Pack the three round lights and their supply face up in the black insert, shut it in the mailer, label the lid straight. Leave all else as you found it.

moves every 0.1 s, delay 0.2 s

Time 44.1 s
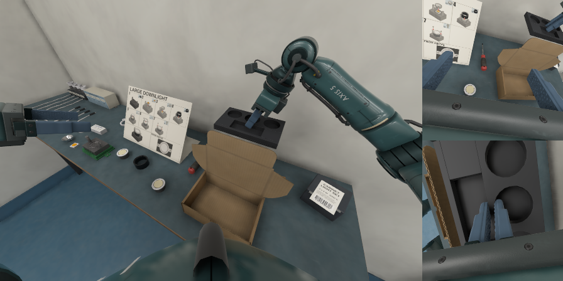C541 R528561346470594516547500588008e598547300 L426545323564545563575481437110e375574240 E500541

R477491458e501484501
R476497456
R476505457
R478511460
R481519465
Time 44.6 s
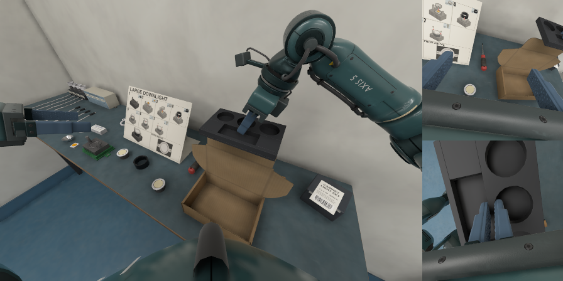C541 R517555325470594517547500588008e597540302 L426545323564545563575481437110e375575240 E500541

R484527471
R488536479
R491543484
R493548488
R494551490
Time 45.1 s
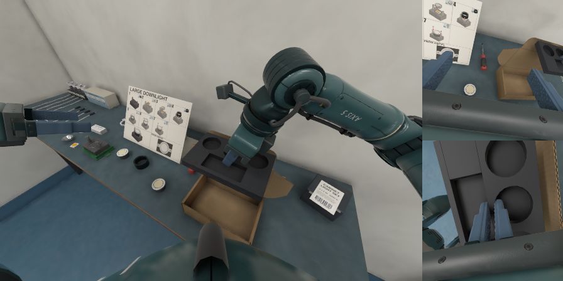C541 R509569310470594516547500588008e595548302 L426545323564545563575481437110e375575240 E500541

R495553491
R495550491
R497531494
R499511498
hold
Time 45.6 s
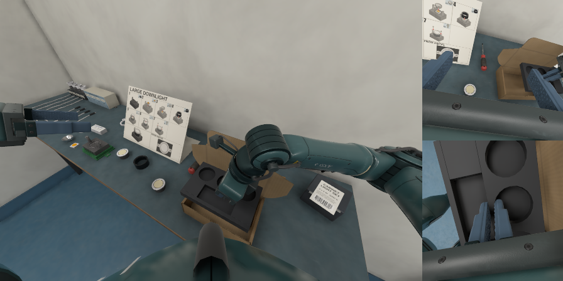C541 R506595305470594516547500588008e595561298 L426545323564545563575481437110e375575240 E500541

hold
Re501494502
Re502489503
hold
hold
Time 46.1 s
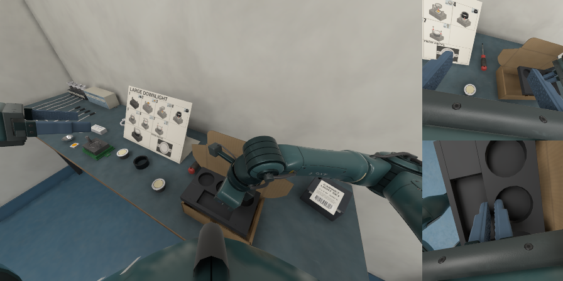C541 R506596305470594516547500588008e596559299 L426545323564545563575481437110e375574240 E500541

hold
R500519499
R500535499
R501529499e503512493
Re502501498
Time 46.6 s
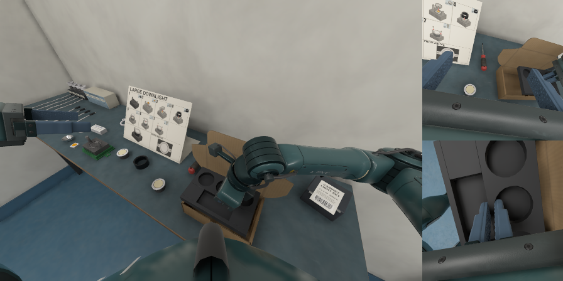C541 R506601305470594516547500588008e596563297 L426545323564545563575481437110e375575240 E500541

R500500500
hold
R501501502500499500500
R507509513
R512518524500499500500
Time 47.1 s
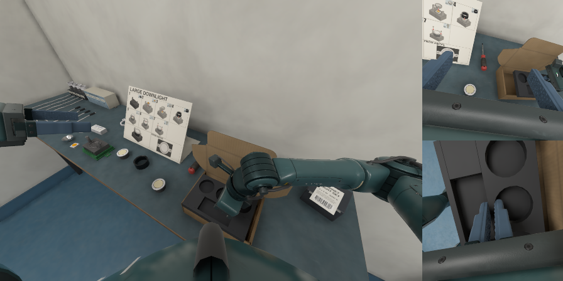C541 R506606305470594516547500588008e597563296 L426545323564545563575481437110e375575240 E500541

R511528522500499500500
R506534513
R502539505500499500500
R501540502
R500535500
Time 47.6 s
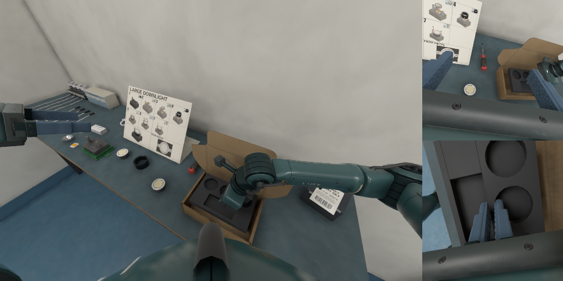C541 R510619313470594515545500589008e600568292 L426545323564545563575481437110e375575240 E500541

R500528499
R500521500
R500517500500500500514
R500509500
hold
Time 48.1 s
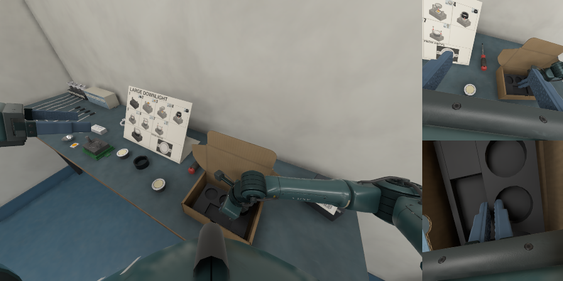C541 R510635313470594515545500589009e599574289 L426545323564545563575481437110e375575240 E500541

hold
R500496500
R500479500
R500461500500500500540e504482509
R501450500500500500540e505476511
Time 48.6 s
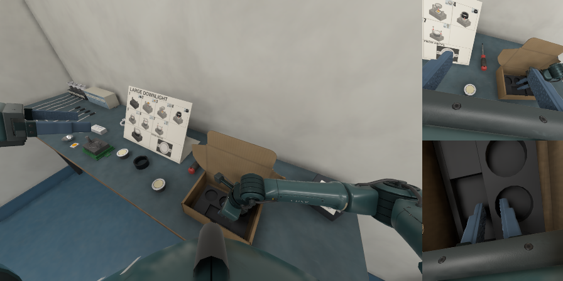C541 R510635313470594515545500589022e599573289 L426545323564545563575481437110e375575240 E500541

R501448498500500501540e505477509
R502448496501499502540e507477506
R503447494501498502533
R503446493501498502500
R503446493501498503500
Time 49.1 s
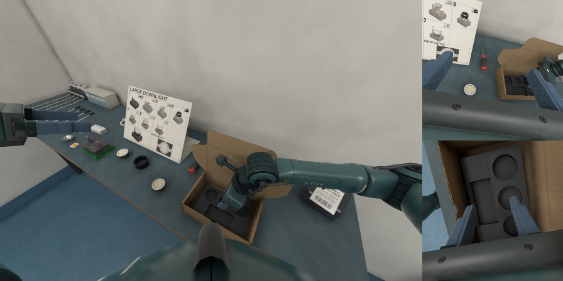C541 R511609312468593516544500590059e603561293 L426545323564545563575481437110e375575240 E500541

R504447494501498503500
R505448496501497503500
R507453501501497503500
R510459508501498503500
R514466517501498503500
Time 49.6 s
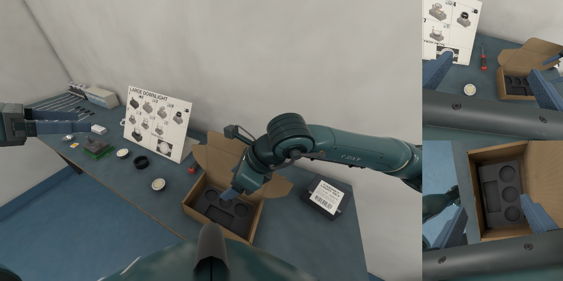C541 R513581309462591517540500592078e607548294 L426545323564545563575481437110e375575240 E500541

R518473526501498503500
R521480535501498504500
R524486541501498504500
R526489545501498503500
R526491546501498503500
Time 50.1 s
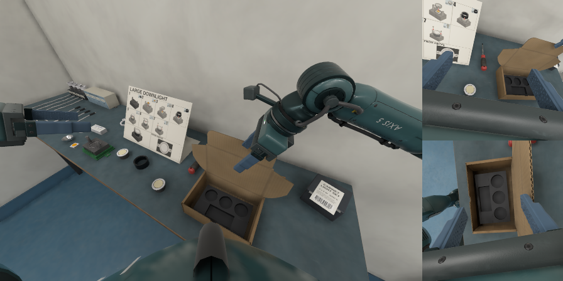C541 R522566321456588517537501593078e613544289 L426545323564545563575481437110e375575240 E500541

R524496542501498503500
R523503535502498503500e502502497
R520512526502498503500e505503494
R517522518502498503500
R513533508501498503500
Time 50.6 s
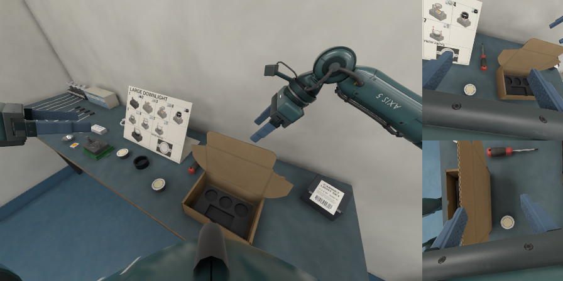C541 R534564342450585516533501594078e614545287 L426545323564545563575481437110e375575240 E500541

R511541501501498503500
R510548494501498503500
R508551491502498503500
R508553489502498503500
R508553489501498503500
